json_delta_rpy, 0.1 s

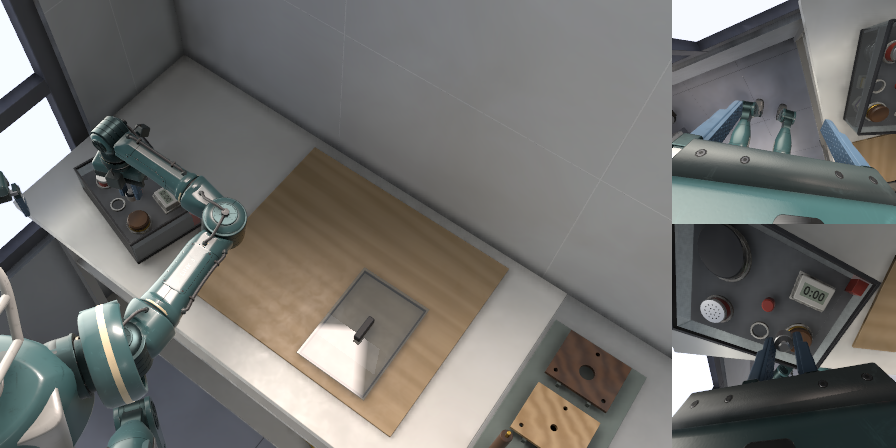R 494 -313 939, -1 1 -100, -61 -79 0, 25. L 463 -42 1028, 0 0 -100, 0 -100 0, 110. Base. Camera -525 -370 2386, 46 -21 -86, -36 -93 3

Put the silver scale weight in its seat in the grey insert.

{"right": {"position": {"x": 6.2, "y": 8.7, "z": -11.3}, "grip": 0.20}}
